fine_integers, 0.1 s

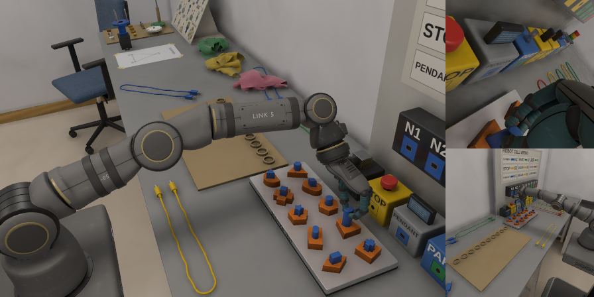R 654 -124 78, -5 -2 -100, 26 -96 1, 7, tips 13 29 104, 20 48 105, 5 49 105. Base. Camera 250 -577 635, 25 79 -56, 93 -35 -7
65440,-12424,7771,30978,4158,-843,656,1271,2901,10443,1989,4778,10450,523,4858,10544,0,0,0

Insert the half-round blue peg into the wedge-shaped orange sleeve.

65472,-12476,7026,30975,4164,-832,0,1276,3904,10139,1911,4414,10314,485,4168,10246,0,-15,0
